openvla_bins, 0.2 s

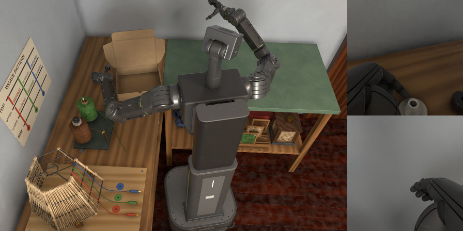R 187 -587 1678, -86 8 51, 16 -90 41, 81, tips 12 -24 96, 18 102 96, 3 103 97, -10 103 95, -24 99 77. L -454 -248 1879, 13 -7 99, 98 15 -12, 19, tips 13 -18 105, 13 -61 105, 6 -36 63, -8 -34 56, -18 -32 50. Base. Camera 1358, 0 -61 -79

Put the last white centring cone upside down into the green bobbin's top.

128 128 128 128 128 128 255 128 128 128 128 128 128 128 128 128 128 128 128 128 128 128 128 127 130 128 128 128 37 128 126 128 128 130 128 128 128 128 128 128 128 128 128 128 128 128 128
